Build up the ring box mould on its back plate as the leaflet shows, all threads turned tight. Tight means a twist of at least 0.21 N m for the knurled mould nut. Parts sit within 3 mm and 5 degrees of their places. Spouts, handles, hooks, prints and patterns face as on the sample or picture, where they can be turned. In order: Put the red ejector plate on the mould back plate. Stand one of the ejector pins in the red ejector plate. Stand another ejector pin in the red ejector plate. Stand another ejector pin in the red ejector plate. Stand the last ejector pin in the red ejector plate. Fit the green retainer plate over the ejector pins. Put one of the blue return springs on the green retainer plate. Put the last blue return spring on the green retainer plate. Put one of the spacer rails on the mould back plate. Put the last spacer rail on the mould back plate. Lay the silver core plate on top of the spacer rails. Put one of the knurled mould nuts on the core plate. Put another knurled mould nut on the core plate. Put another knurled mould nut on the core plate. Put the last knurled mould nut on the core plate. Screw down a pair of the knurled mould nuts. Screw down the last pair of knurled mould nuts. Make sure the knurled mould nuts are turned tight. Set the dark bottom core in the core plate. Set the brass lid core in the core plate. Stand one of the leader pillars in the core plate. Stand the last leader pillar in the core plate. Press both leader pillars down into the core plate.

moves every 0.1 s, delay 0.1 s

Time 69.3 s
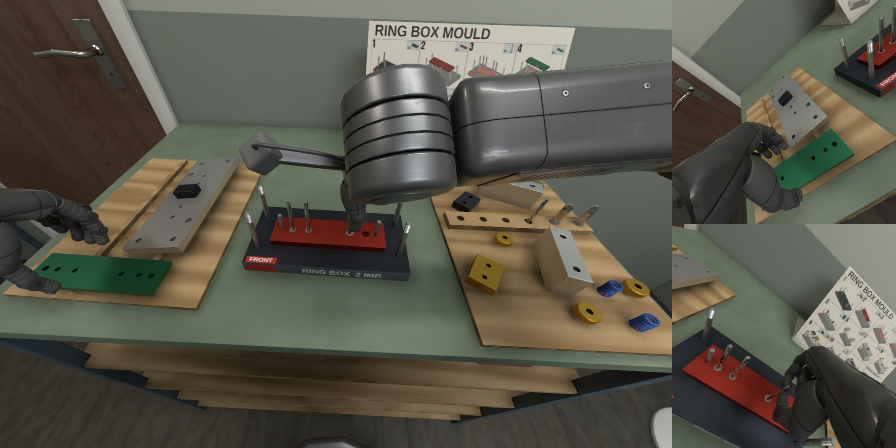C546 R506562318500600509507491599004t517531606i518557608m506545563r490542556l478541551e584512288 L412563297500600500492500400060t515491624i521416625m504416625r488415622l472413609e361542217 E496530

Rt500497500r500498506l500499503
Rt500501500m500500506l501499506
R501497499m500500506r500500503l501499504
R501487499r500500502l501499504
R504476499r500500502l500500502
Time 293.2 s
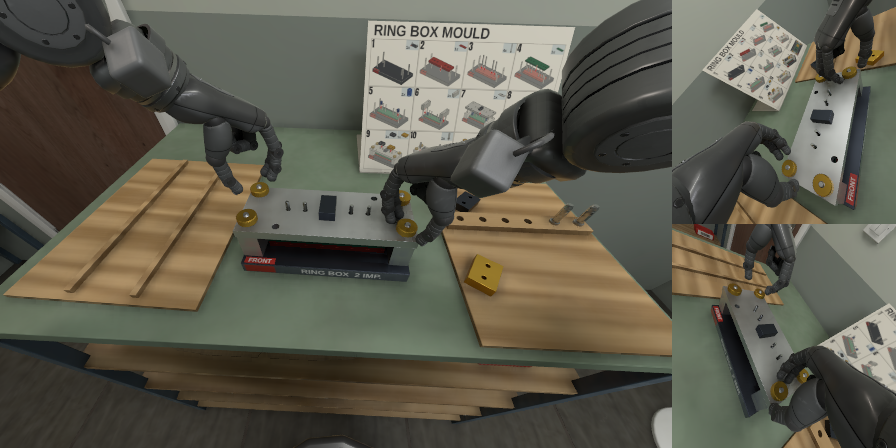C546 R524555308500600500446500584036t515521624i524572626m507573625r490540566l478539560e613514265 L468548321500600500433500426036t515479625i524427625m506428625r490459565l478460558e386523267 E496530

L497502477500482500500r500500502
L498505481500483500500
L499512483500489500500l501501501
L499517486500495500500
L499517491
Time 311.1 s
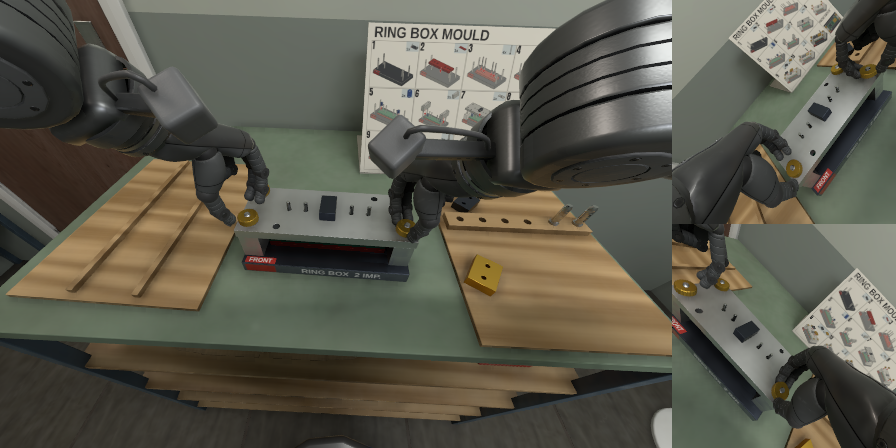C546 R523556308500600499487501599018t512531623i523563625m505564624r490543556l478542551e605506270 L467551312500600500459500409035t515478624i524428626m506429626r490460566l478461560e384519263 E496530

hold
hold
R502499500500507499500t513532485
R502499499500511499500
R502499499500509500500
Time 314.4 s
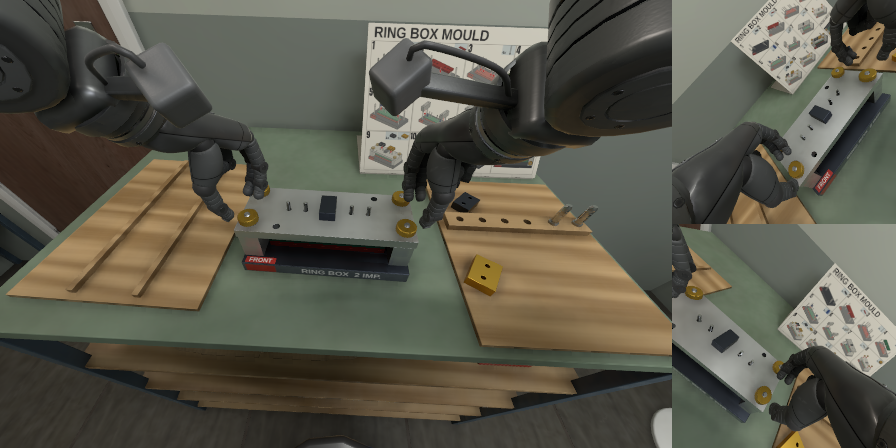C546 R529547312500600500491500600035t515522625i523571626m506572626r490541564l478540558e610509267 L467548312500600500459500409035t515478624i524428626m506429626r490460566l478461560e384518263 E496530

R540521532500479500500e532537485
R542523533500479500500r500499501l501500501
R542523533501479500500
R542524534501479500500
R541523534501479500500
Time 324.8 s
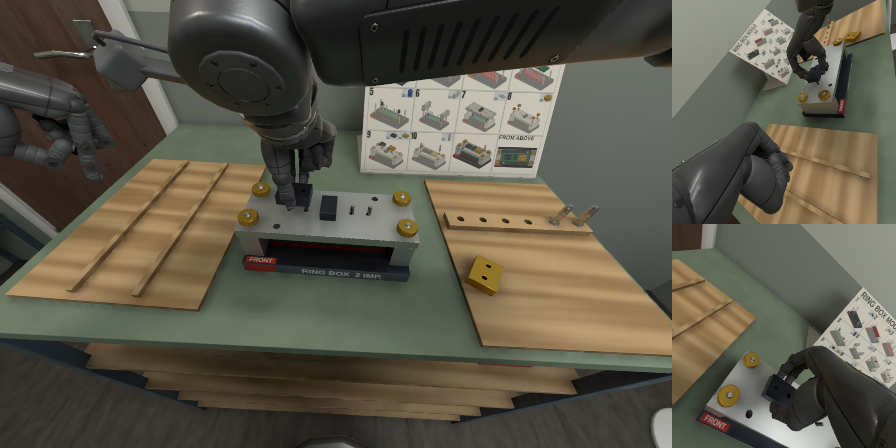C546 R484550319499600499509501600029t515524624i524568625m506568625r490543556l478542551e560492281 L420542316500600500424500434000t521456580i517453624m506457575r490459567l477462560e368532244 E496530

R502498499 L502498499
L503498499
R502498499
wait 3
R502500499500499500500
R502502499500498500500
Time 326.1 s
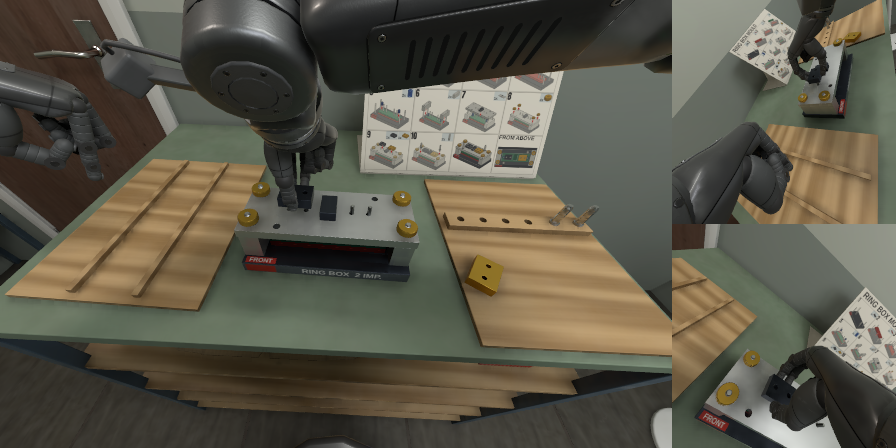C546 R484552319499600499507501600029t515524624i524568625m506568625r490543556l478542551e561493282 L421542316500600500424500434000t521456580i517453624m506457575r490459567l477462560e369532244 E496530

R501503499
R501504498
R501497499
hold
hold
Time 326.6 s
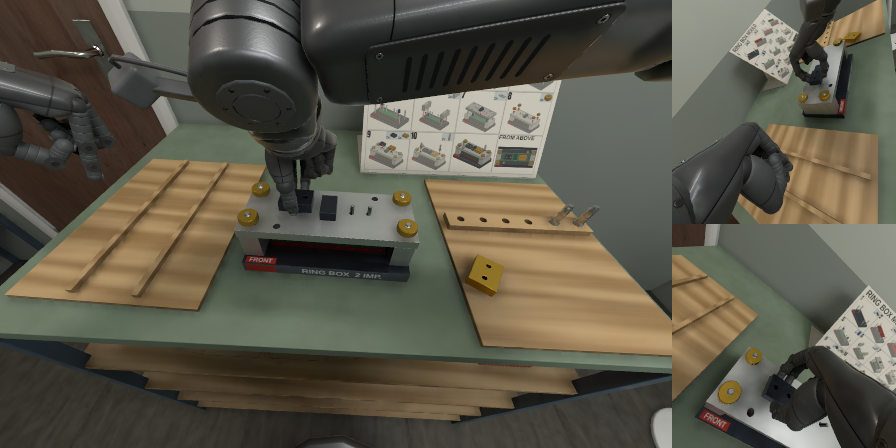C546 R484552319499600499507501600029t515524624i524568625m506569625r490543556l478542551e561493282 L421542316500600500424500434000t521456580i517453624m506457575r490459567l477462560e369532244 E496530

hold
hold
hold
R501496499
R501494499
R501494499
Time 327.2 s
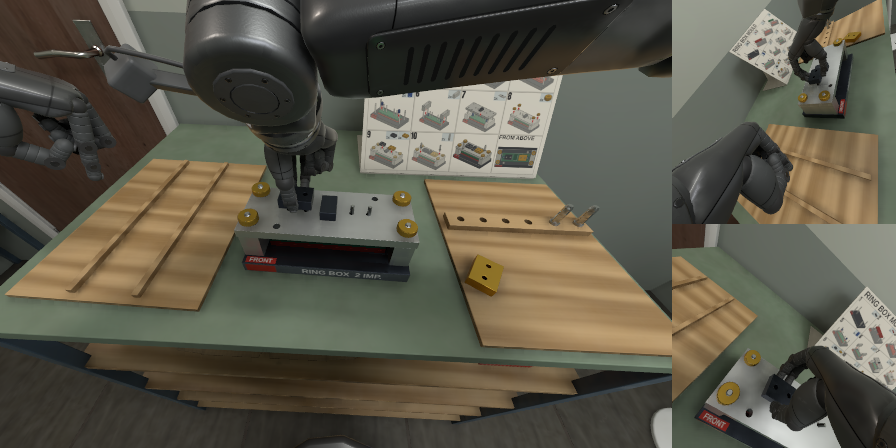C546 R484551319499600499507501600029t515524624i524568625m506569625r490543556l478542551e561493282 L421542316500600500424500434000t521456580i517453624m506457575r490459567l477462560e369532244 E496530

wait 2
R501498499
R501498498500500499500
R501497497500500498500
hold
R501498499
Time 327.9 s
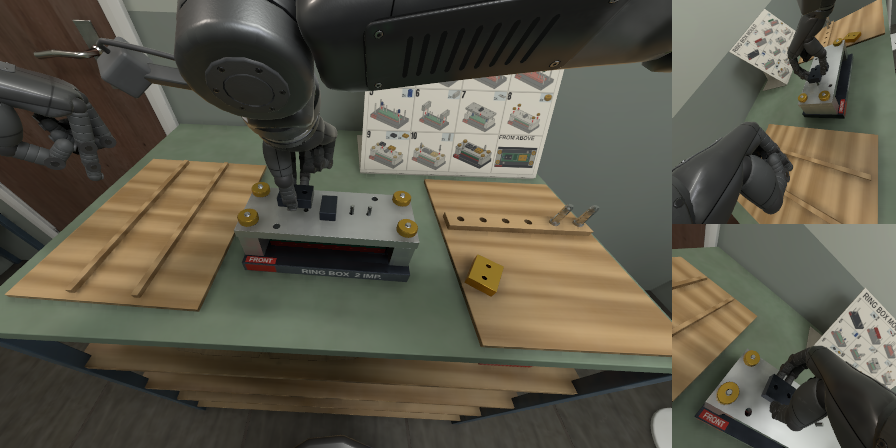C546 R484551319501600499507501600029t515524624i524568625m506569625r490543556l478542551e560492281 L421542316500600500424500434000t521456580i517453624m506457575r490459567l477462560e369532244 E496530

R501501499
R501503499
R501504499
R501503499
R501503499t500514497i498492499m500494498
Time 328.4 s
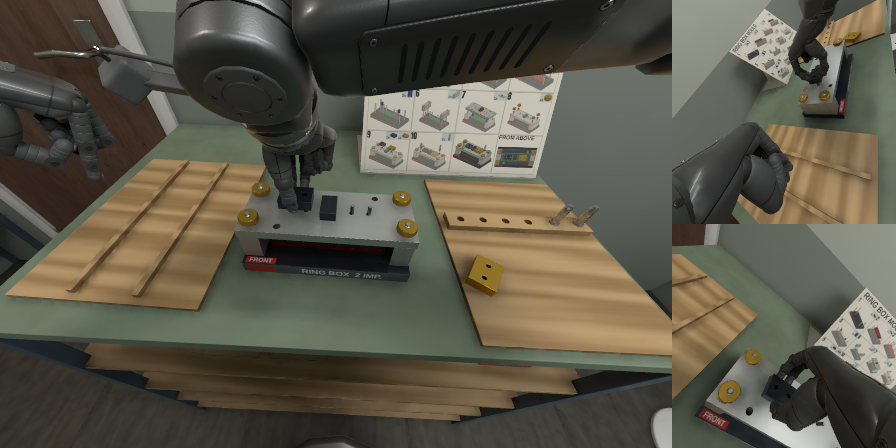C546 R484552319501600499507501600029t515524624i524568625m506569625r490543556l478542551e560493282 L421542316500600500424500434000t521456580i517453624m506457575r490459567l477462560e369532244 E496530

R501503499
R501504499
R501504499
R501503499
R501503499
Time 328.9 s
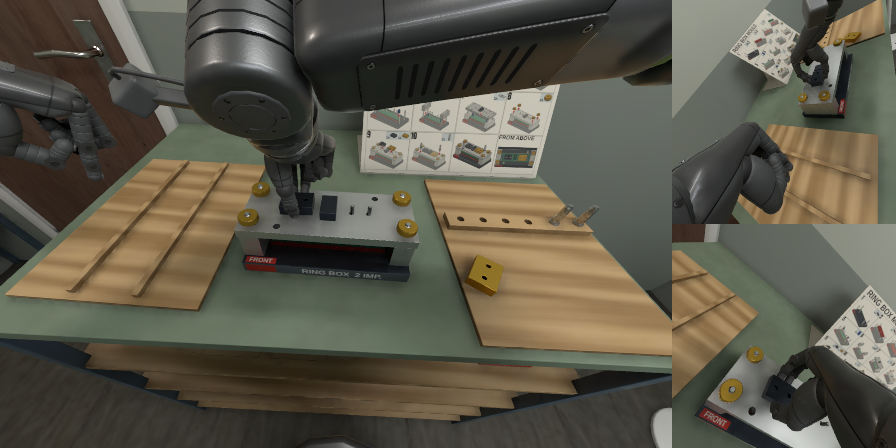C546 R484555319501600499507501600029t514524624i523568626m506569625r490543556l478542551e560494283 L421542316500600500424500434000t521456580i517453624m506457575r490459567l477462560e369532244 E496530

hold
hold
hold
R501499499t501508498i500496499m500497499
Rt501500500i500499500m500499500
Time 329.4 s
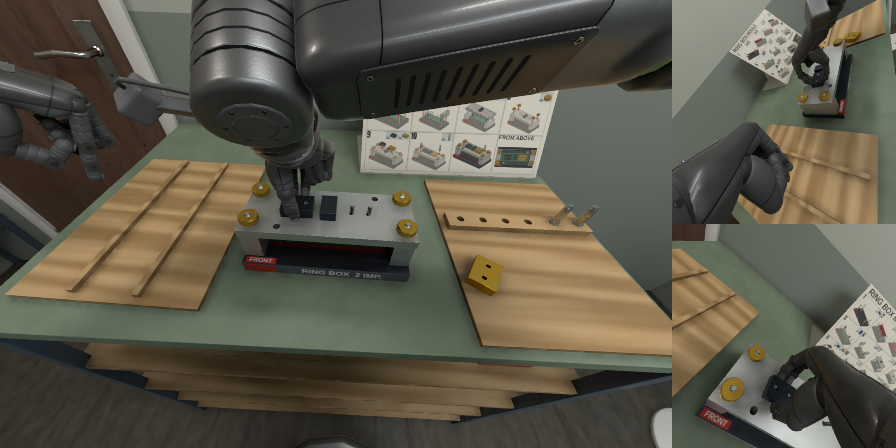C546 R484556319501600499507501600029t514524624i523568626m506569625r490543556l478542551e560494283 L421542316500600500424500434000t521456580i517453624m506457575r490459567l477462560e369532244 E496530

Rt500499500i500501500m500501500
Rt500499500i500502500m500502500
Rt500499500i500503500m500503500
Rt500498500i500503500m500503500
Rt500492500i500509500m500508500r500498503l500499503
Rt500491500i500511500m500510500r500497504
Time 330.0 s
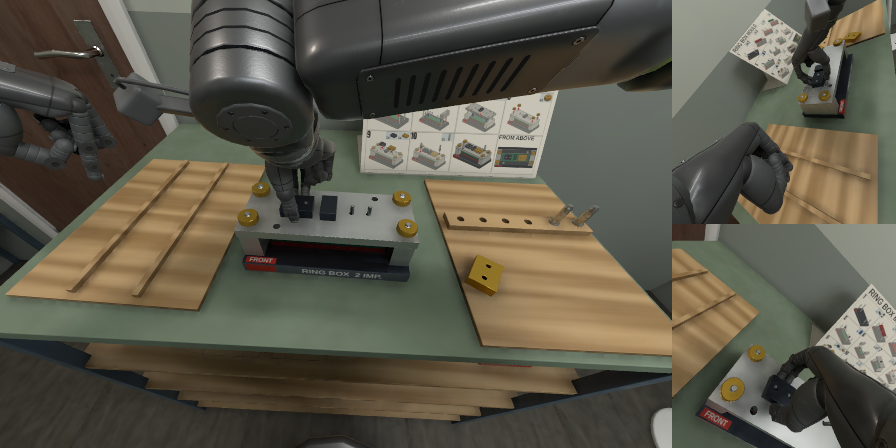C546 R484556319501600499507501600036t514521624i523572626m506572626r490543556l478542551e560494283 L421542316500600500424500434000t521456580i517453624m506457575r490459567l477462560e369532244 E496530

Rr500498507l501498506
Rl500499504
Ri500501500r500499503l500500503
Rt501500500r500500502l500500502
R502493499r500500502
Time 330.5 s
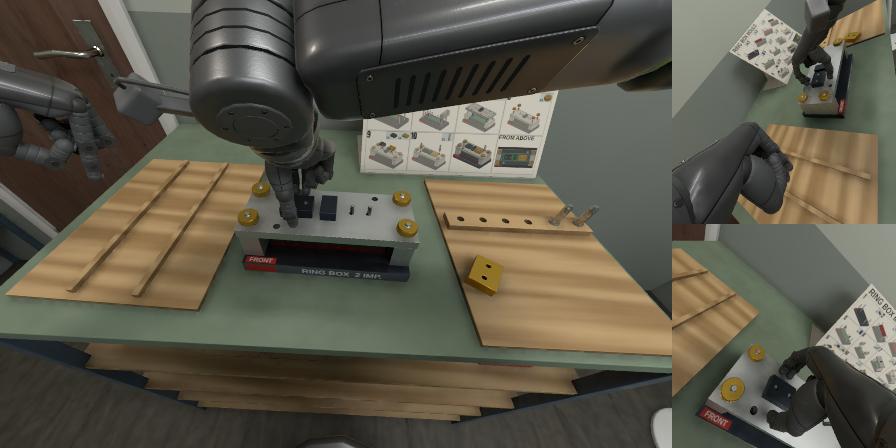C546 R484556319501600499507501600054t515512624i523582626m506582626r490540563l478540557e560494283 L421542316500600500424500434000t521456580i517453624m506457575r490459567l477462560e369532244 E496530

R504483499r500500502
R511477497500498500500r500500502l501500501
R522479494500494500500e526494491
R533487491500489500500e541499490
R539494490501484501500l500499501
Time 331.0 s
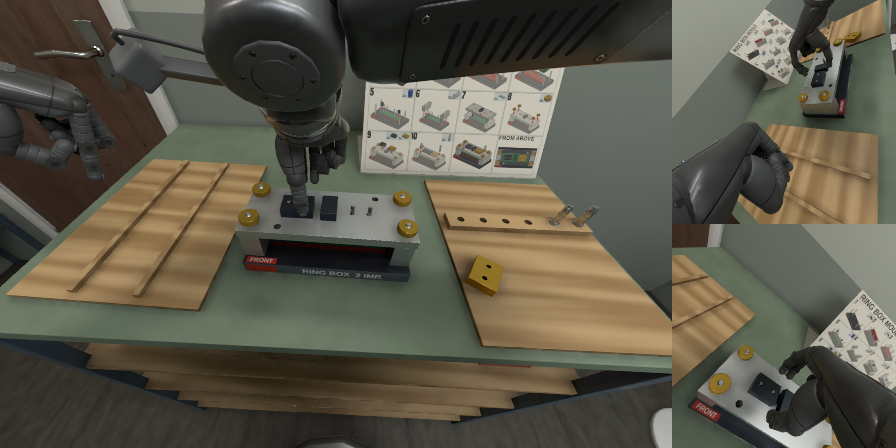C546 R492548317501600499500501600054t515513624i523582626m506582626r490540566l479540559e570492279 L421542316500600500424500434000t521456580i517453624m506457575r490459567l477462560e369532244 E496530

R543499489500481501500
R547500488500480500500
R550501487500480500500e562525482
R550501487500481500500e559528478
R551501486500481500500e558533474
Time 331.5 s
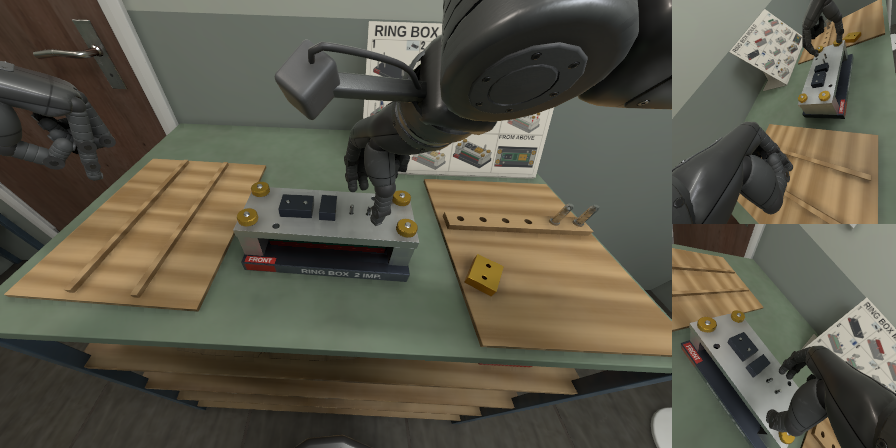C546 R514548311501600500467500594054t515513624i523582626m506582626r490540566l479539560e601503272 L421542316500600500424500434000t521456580i517453624m506457575r490459567l477462560e368532244 E496530

R550502487500480500500e554537471
R551502487499480500500e548539468
R550501488499480500500e542539466
R550501487500480500500e536538464
R548501488500480500500
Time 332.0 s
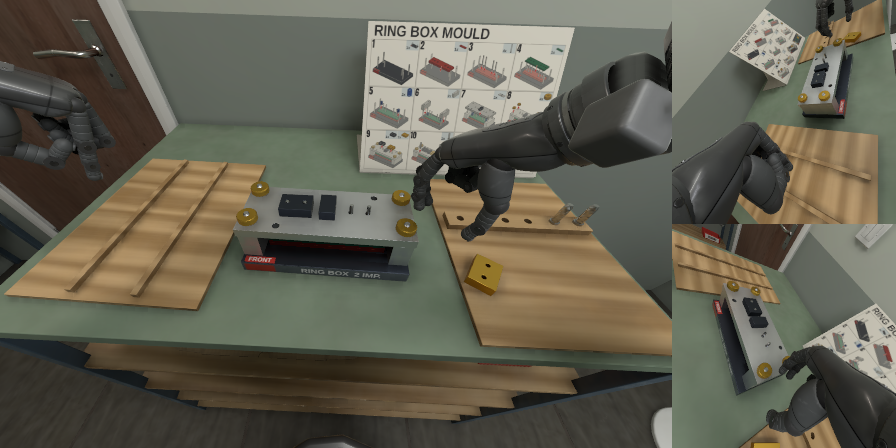C546 R541550305500600500434500576054t515513624i523582626m506582626r490540566l479539560e624522255 L421542316500600500424500434000t521456580i517453624m506457575r490459567l477462560e368532244 E496530

R543504488500481500500
R536508491500483500500
R528519493500487499500
R521533495500493499500
R513539496
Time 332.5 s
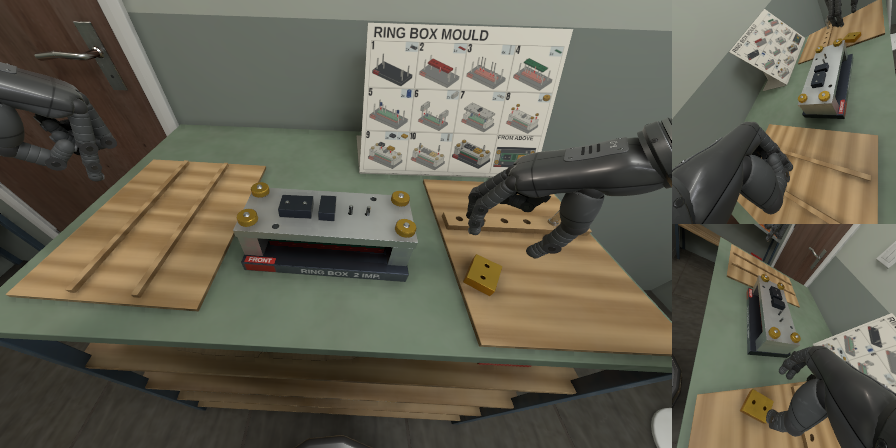C546 R556558301500600500420500560054t515513624i523582626m506582626r490540566l479539560e632537242 L421542316500600500424500434000t521456580i517453624m506457575r490459567l477462560e368532244 E496530

R506535497
R501523498
R500510499
hold
hold
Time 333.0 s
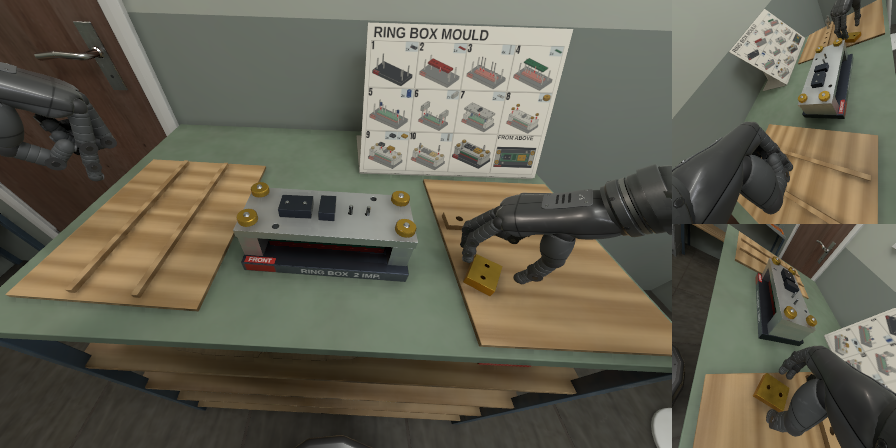C546 R558568301500600500420500560054t515513624i523582626m506582626r490540566l479539560e633541238 L421542316500600500424500434000t521456580i517453624m506457575r490459567l477462560e368532244 E496530

hold
hold
R499499500
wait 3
R498506499
R497513498500499500500
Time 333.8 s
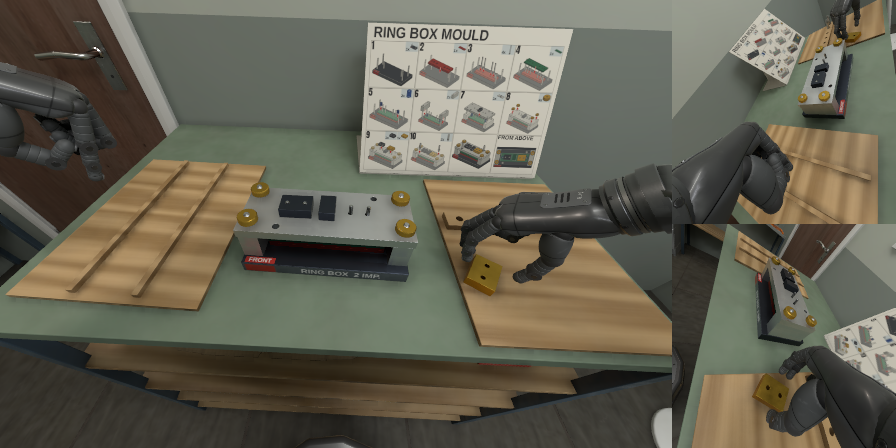C546 R557570301500600500420500560054t515513624i523582626m506582626r490540566l479539560e633541238 L421542316500600500424500434000t521456580i517453624m506457575r490459567l477462560e368532245 E496530

R498515498
R499511499
hold
R500501499
hold
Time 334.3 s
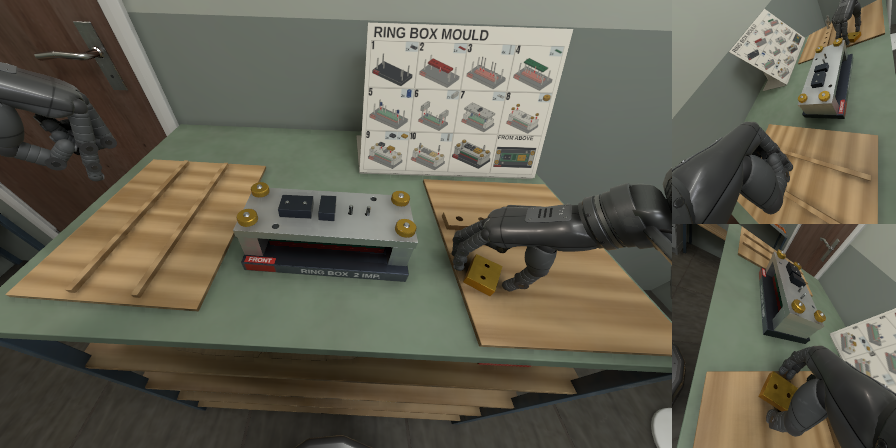C546 R556574301500600500419500559054t515513624i523582626m506582626r490540566l479539560e634542238 L421542316500600500424500434000t521456580i517453624m506457575r490459567l477462560e368532244 E496530

hold
Rt500506500i500495499m500494499
Rt500511500i500490499m500488499
Rt500512500i500488500m500488500
Rt500507500m500493500
Rt500502500i500501500m500500499r500500499
Rt501509498i500499499m500498498r500500497l501500498
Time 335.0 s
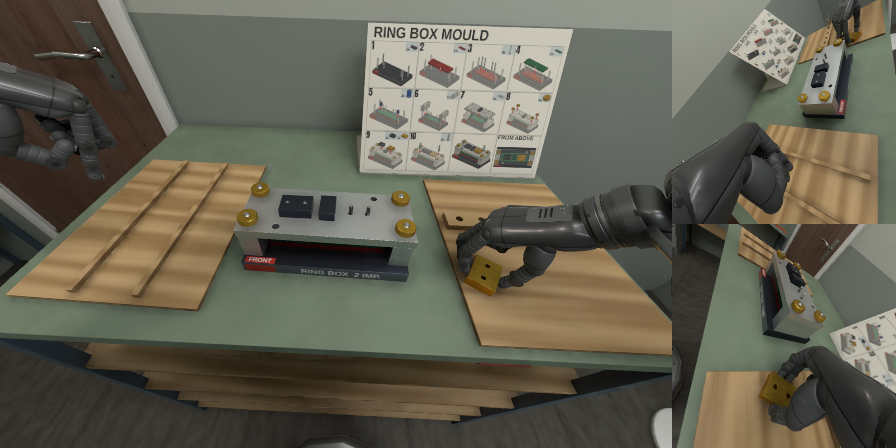C546 R556574301500600500419500559037t515520625i524572626m506572626r490540566l479539560e634542238 L421542316500600500424500434000t521456580i517453624m506457575r490459567l477462560e368532244 E496530

Rt501515496i499496498m500496498
Rt501513497r500500497l501500497
Rt500515497i499491499m500491499r500500497l501500497
Rt500514497m500491498r500500497
Rr500500497l500500498
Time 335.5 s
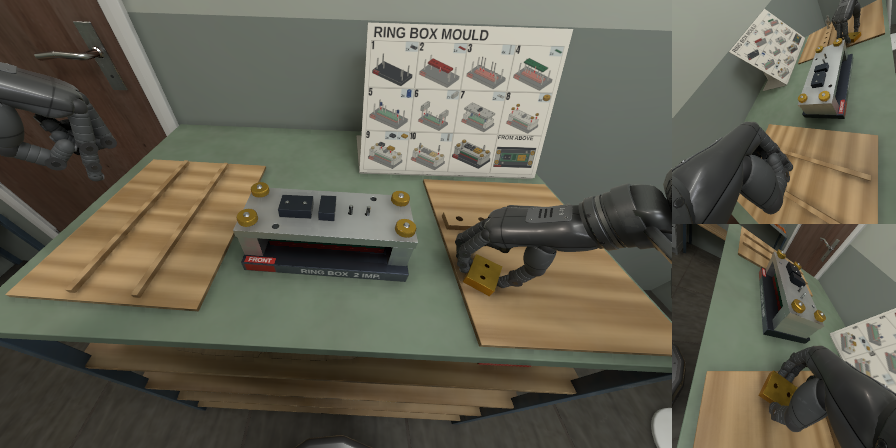C546 R556574301500600500419500559035t515522624i523572625m507572625r490540561l479539556e634542238 L421542316500600500424500434000t521456580i517453624m506457575r490459567l477462560e368532244 E496530

Rt501515497r500500497l500500498
hold
R500497499r500501497l500501498
R500487499
R499473499
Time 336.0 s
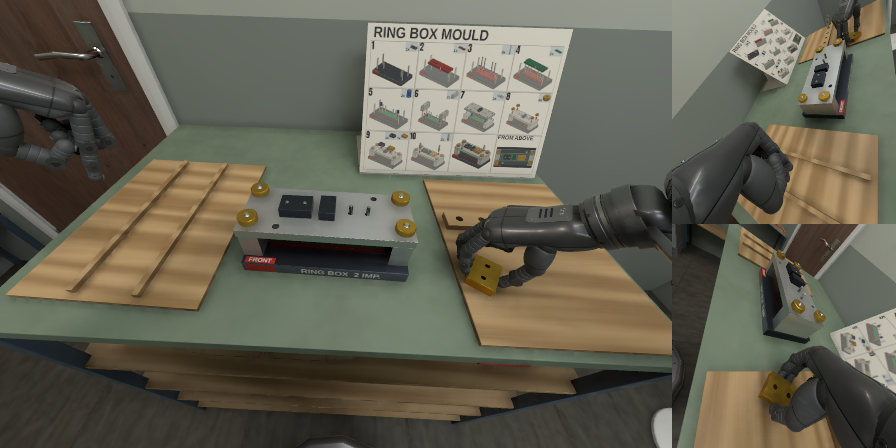C546 R556574301500600500419500559035t515522624i523572626m507572625r490540558l479540553e634542238 L421542316500600500424500434000t521456580i517453624m506457575r490459567l477462560e368532244 E496530

R497457500r499501499l500501499
R494448501500501500500e493478516
R487454504500505500500e491473519
R480467506500511500500r500502499l500501499
R475481507500516500500
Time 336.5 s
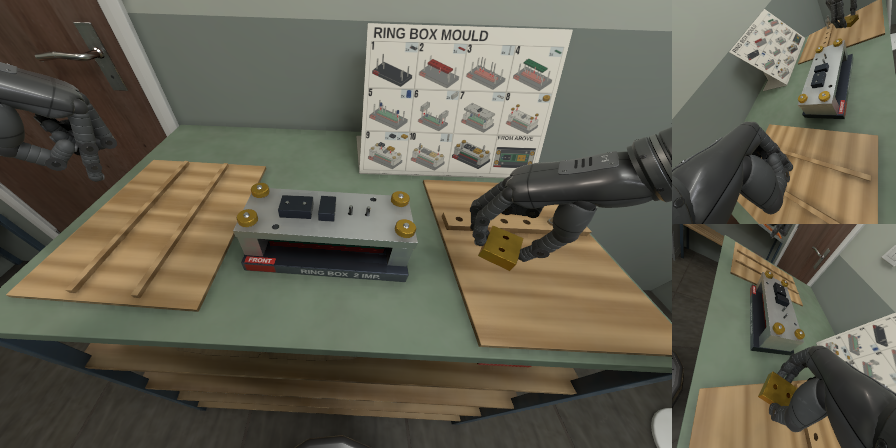C546 R552553303500600500424500564035t515522624i523572626m507572625r490542557l478541552e630532246 L421542316500600500424500434000t521456580i517453624m506457575r490459567l477462560e368532245 E496530

R472488508500519500500
R469493509500520501500
R466494510500521501500
R465494511500521500500
R464494511500521500500e468465528
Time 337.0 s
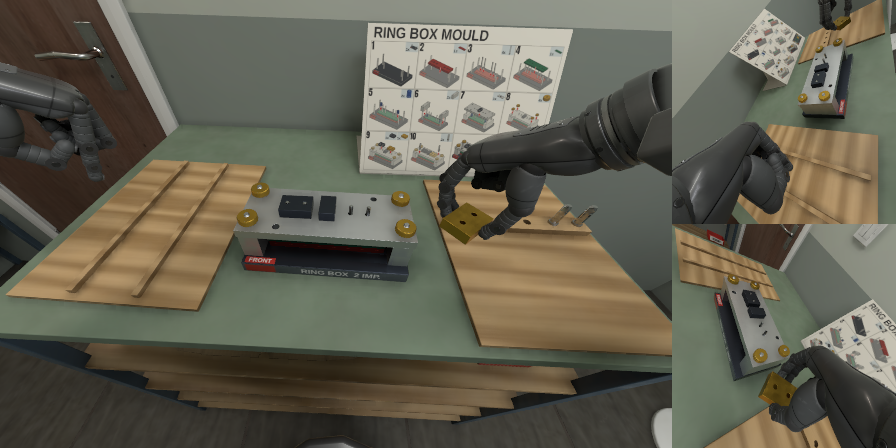C546 R536549308500600499450500586035t515522624i523572626m507572625r490543556l478542551e621519259 L421542316500600500424500434000t521456580i517453624m506457575r490459567l477462560e368532244 E496530

R464494511501521501500e464465526
R465495511501521501500e461467524
R466495510500521500500
R467495510500522500500
R471495509500521501500
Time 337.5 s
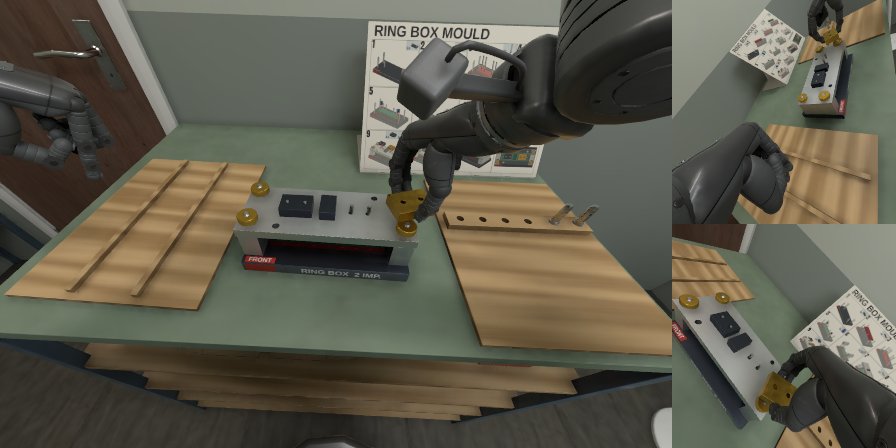C546 R521547313500600500480500598035t515522624i523572626m507572625r490543556l478542551e601502270 L421541316500600500424500434000t521456580i517453624m506457575r490459567l477462560e368532244 E496530

R477497507500520501500
R480499506500515500500
R481502505501509500500
R486505504
R494507502e491498504
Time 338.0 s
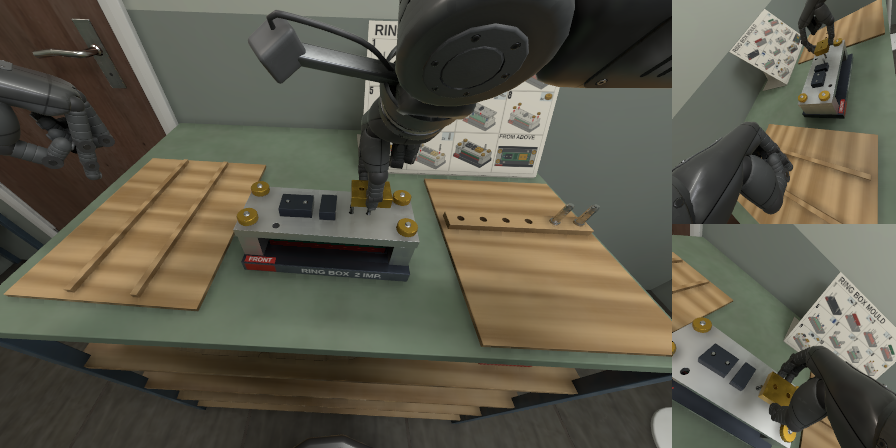C546 R509548317499600500506500600035t515522624i523572626m507572625r490543556l478542551e586496276 L421541316500600500424500434000t521456580i517453624m506457575r490459567l477462560e368532244 E496530

hold
R501500498
hold
hold
R501498499500501500500
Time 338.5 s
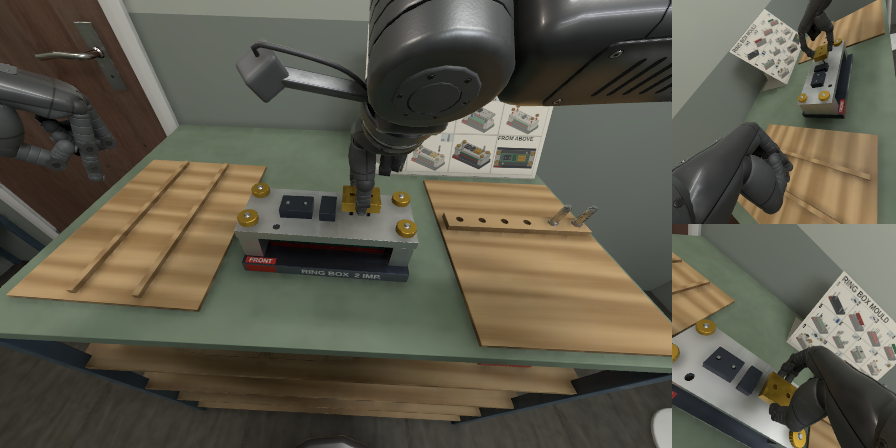C546 R508550317499600500506500600035t515522624i523572626m507572625r490543556l478542551e585496277 L421542316500600500424500434000t521456580i517453624m506457575r490459567l477462560e368532244 E496530

hold
R501498499
R501499499
R502501499
R502503499
R502503499
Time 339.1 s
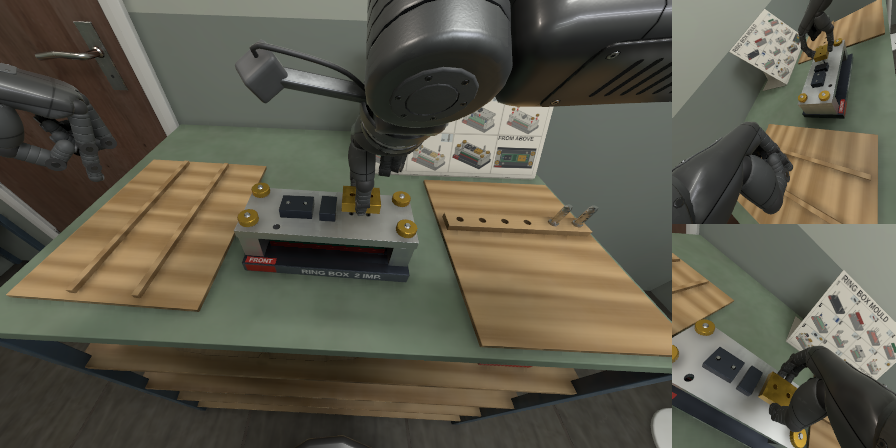C546 R508551317499600500506500600035t515522624i523572626m507572625r490543556l478542551e585497277 L421542316500600500424500434000t521456580i517453624m506457575r490459567l477462560e368532244 E496530

R501503499
R501503499
R501504499
R501504499
R501503499
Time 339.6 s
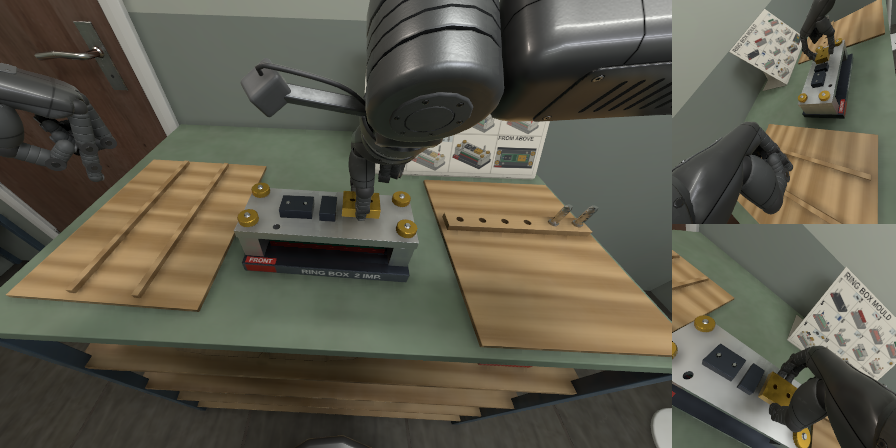C546 R508553317499600500506500600035t515522624i523572626m507572625r490543556l478542551e585498278 L421542316500600500424500434000t521456580i517453624m506457575r490459567l477462560e368532244 E496530

R501503499
R501503499
R501503499
R501502499
hold
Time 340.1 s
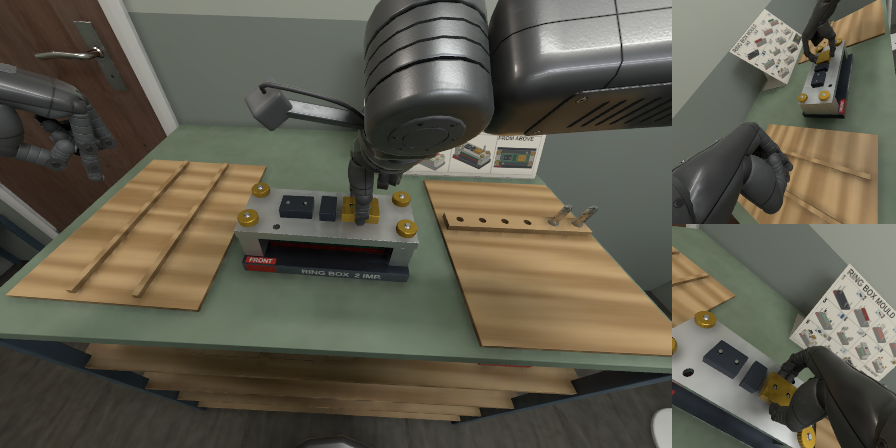C546 R508556317499600500507500600035t515522624i523572626m507572625r490543556l478542551e585498279 L421542316500600500424500434000t521456580i517453624m506457575r490459567l477462560e368532244 E496530

R501498499
hold
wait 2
Rt502515497i500493498m499493498
hold
hold
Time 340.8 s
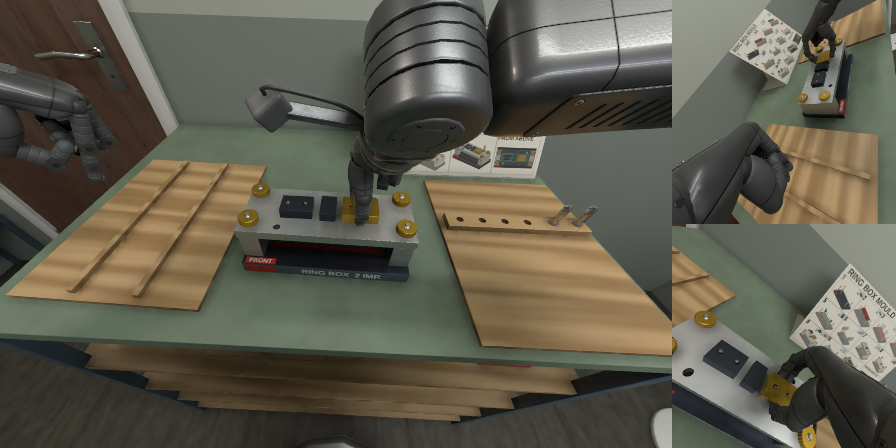C546 R508556317499600500506500600035t515522624i524572625m506572625r490543556l478542551e585498279 L421542316500600500424500434000t521456580i517453624m506457575r490459567l477462560e368532244 E496530

R501499499
hold
R501500499
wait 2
Rt501509498i499496499m500496499
Rt500502500i500499500m500499500
Rt500499500i500501500m500501500
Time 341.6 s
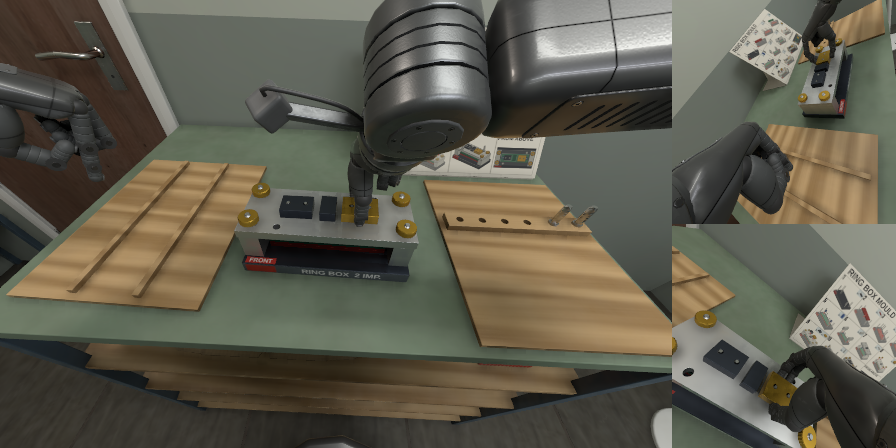C546 R508556318499600500506500600036t516521624i524572625m506572625r490543556l478542551e585498279 L421542316500600500424500434000t521456580i517453624m506457575r490459567l477462560e368532244 E496530

Rt500499500i500501500m500502500
Rt500498500i500502500m500502500
Rt500498500i500503500m500503500
Rt500493500i500507500m500506500r500499502l500499502
Ri500505500r500499504l500499503
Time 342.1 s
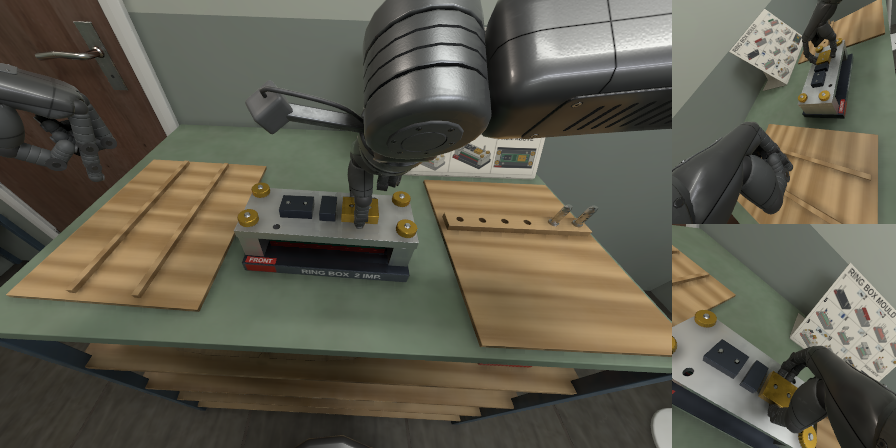C546 R508556317499600500506500600044t516517624i524577625m506576625r490543556l478541551e585498279 L421542316500600500424500434000t521456580i517453624m506457575r490459567l477462560e368532244 E496530

R501499499t499496500r500497505l501497504
Ri500501500r500499506l501499505
R501496499r500500504
R501489499r500501503l500500503
R501483499r500500502
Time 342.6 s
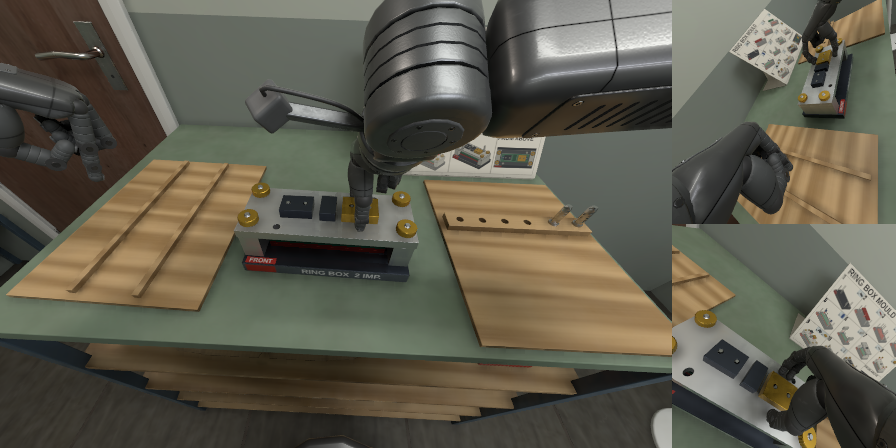C546 R508555317499600500506500600051t515513624i524580625m506580625r490541564l478539558e585498278 L421542316500600500424500435000t521456580i517453624m506457575r490459567l477462560e368532244 E496530

R501480499l500500502
R501483499r500499501
Rr500499501
hold
R501499499r500500501
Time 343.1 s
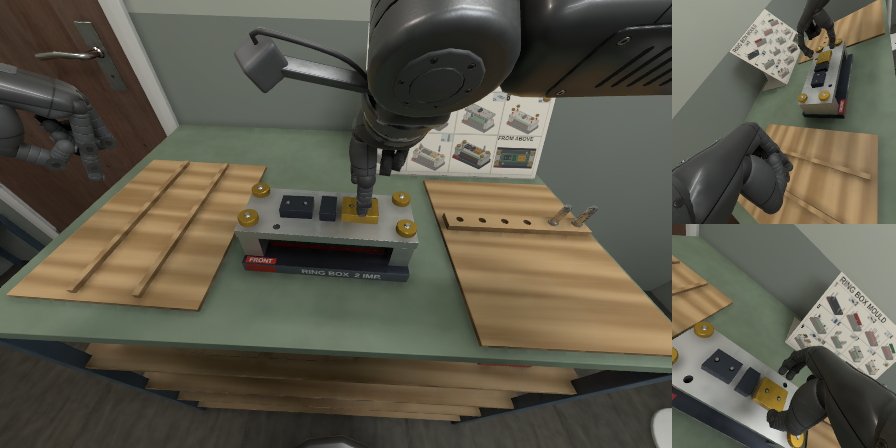C546 R508549318499600500507500600052t515513624i524580625m506580625r490540566l478539559e585497277 L421542316500600500424500434000t521456580i517453624m506457575r490459567l477462560e368532244 E496530

hold
hold
hold
R502499499
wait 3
Ri500501500
Rt500495500i498506501m499492497
Rt500487501i496515501m499478485
Rt500479500i494519500m499468466
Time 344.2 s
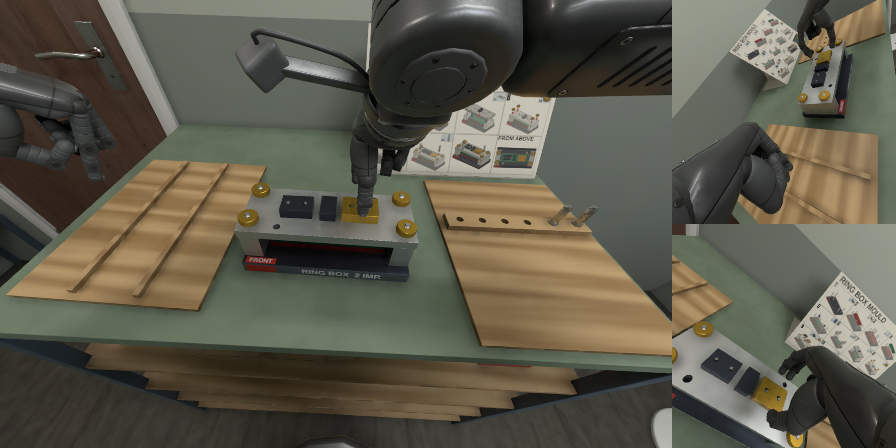C546 R508549318499600500506500600053t515511625i523584626m506575623r490540566l478539559e585497277 L421542316500600500424500434000t521456580i517453624m506457575r490459567l477462560e368532244 E496530

Rt501480498i494519497m501473455
Rt500487497i495511497m501486470
hold
Rm500499494
Rt500499500m500500495
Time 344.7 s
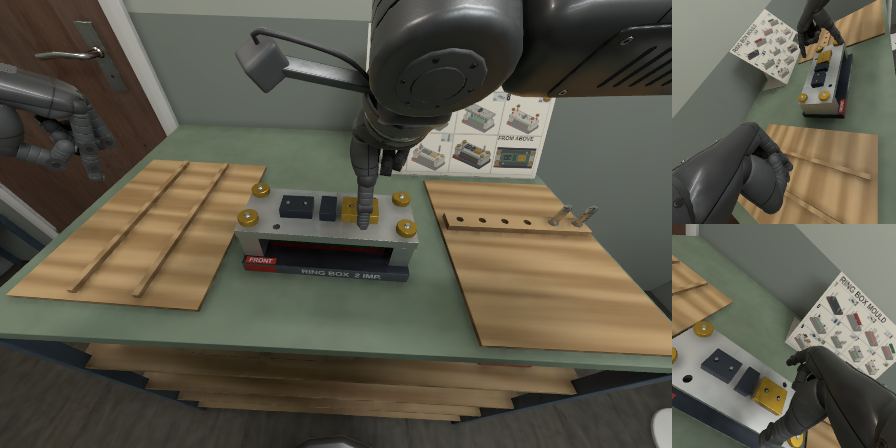C546 R508549318499600500506500600071t515488623i515605624m506543579r490540566l478539559e585497277 L421542316500600500424500434000t521456580i517453624m506457575r490459567l477462560e368532244 E496530

R502499499t500506502i500494502
R512501500t501514502i500487502
R524503501501500500500t501516500i500483497
R540505504t500511497i500487495e535513488
R551506506502500500500t500508492i500490488e543517482
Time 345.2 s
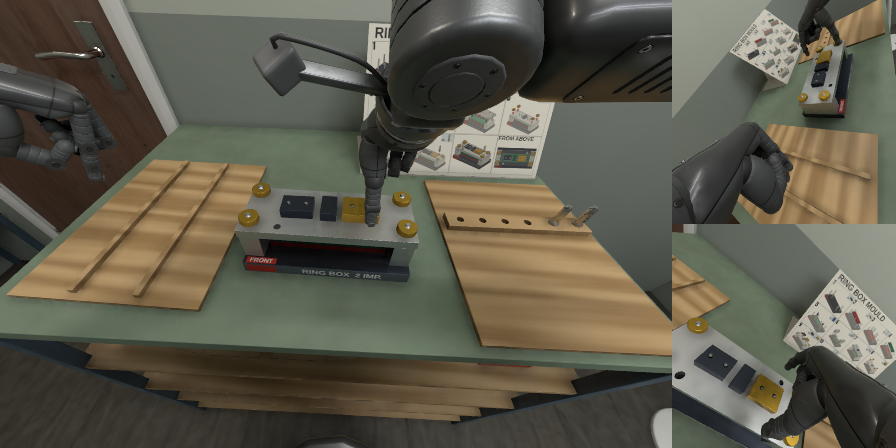C546 R514550318499600501506499600049t515502624i515589624m506543574r490540566l478539559e593500275 L421542316500600500424500434000t521456580i517453624m506457575r490459567l477462560e369532244 E496530

R558507506t500510485i501489485e548523478
R559508506t501510485i501489488e547527476
R559508507501501500500t501511489i501490494e544530474
R559508507502501499500t501512496i501491499e540531472
R559507507t501510499i501495500e537534471
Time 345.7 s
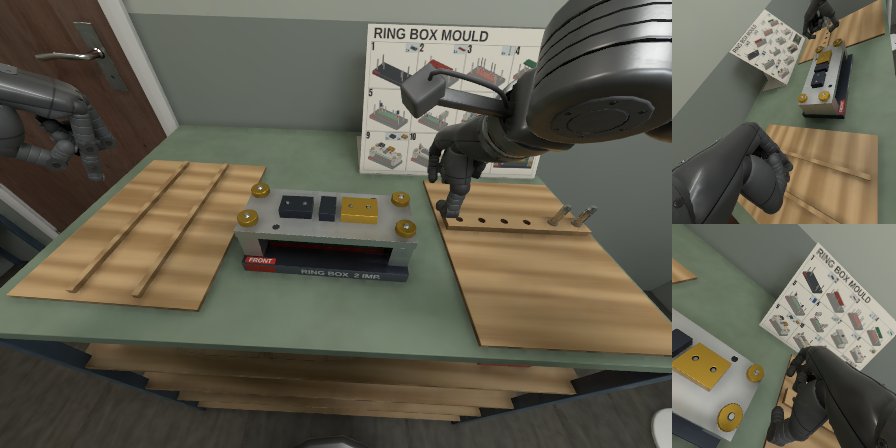C546 R545554322499600504507496600022t517520607i517571608m506543574r490540566l478539559e616513262 L421542316500600500424500434000t521456580i517453624m506457575r490459567l477462560e368532244 E496530

R558507506502500499500t500503500i500495500e533534469
R558508507i500498500e529535469
R558508507502500500500t500499500i500498500e524538471
R559508507t500503500
R559508506502501499500t500500499
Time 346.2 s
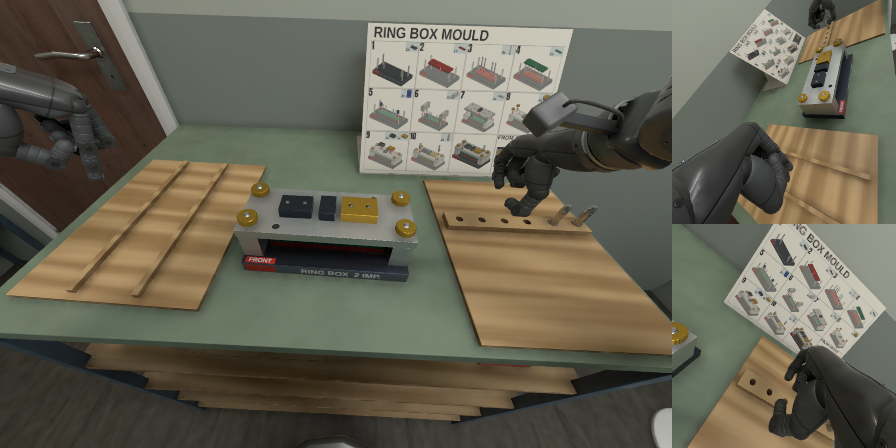C546 R574558326499600506507494600016t517524607i517567608m506543574r490540566l478539559e630531246 L421542316500600500424500434000t521456580i517453624m506457575r490459567l477462560e368532244 E496530

R557507506t500503499i500496499m500500499r500500499l501500499
R555507506502500499500t500501500i500499500m500500501r499500500l501500500
R547506505t500503500i500497499m500500499r500500499
R538504504i500502500m500500501r500500501
R522502502
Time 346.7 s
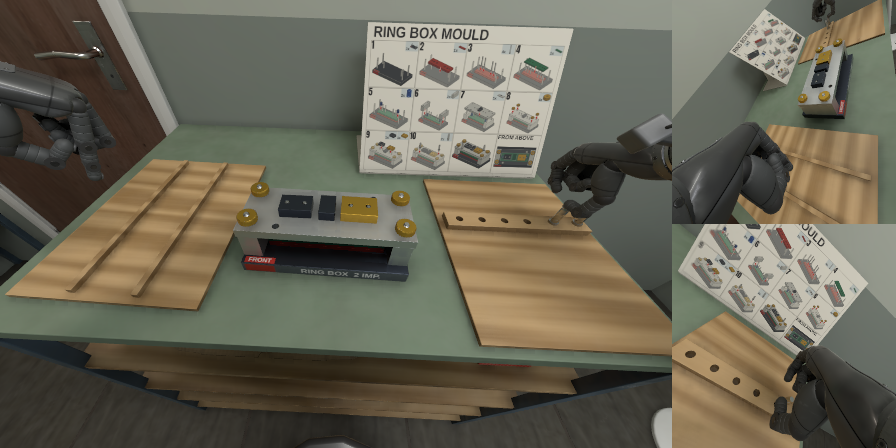C546 R600562329500600508507492599012t517527606i518565607m506543573r490540566l479539559e634542235 L421542316500600500424500434000t521456580i517453624m506457575r490459567l477462560e368532244 E496530

hold
hold
R499498499501501500500
hold
hold
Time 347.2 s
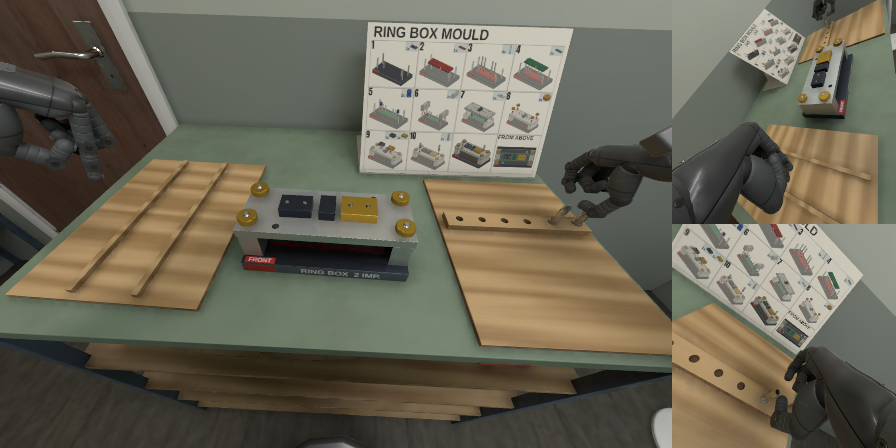C546 R602563329500600509508491599012t517528606i518567607m506543574r490540566l479539559e634543234 L421542316500600500424500434000t521456580i517453624m506457575r490459567l477462560e368532244 E496530

R498505499
R497512499
R498516499
R499515499500500499500
R500511499
